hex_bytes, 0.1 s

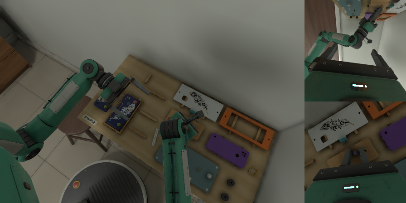R 160 769 233, 47 81 35, 61 -1 -79, 27. L -65 605 254, 79 19 -59, 61 -13 78, 110. Base. Camera 804, -1 91 40, 100 1 0

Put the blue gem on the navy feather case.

8057FC8017FF80C7FFC17800800800800800800000800800800
